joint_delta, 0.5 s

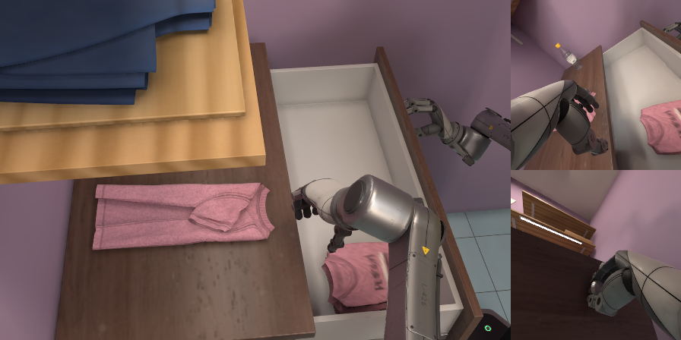R joints -23 -1 57 78 148 -83 -98, 264 -485 59, 98 18 -7, 13 -33 94, 15, tips 16 35 133, 24 68 134, 7 66 134, -11 66 132. L joints 65 49 -72 136 48 -63 42, 496 3 284, 6 2 -100, -47 88 -2, 64, tips 12 -11 134, 25 -91 135, 7 -91 135, -11 -91 132. Torso joints 810. Base. Camera 598 588 1150, 2 -63 -77, -100 -5 1

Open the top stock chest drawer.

R491504509494509485505485t503530488i498485494m500495498r500500500 L500500500500499500500499t500500500i500500500m500500500r501500500 B500500500
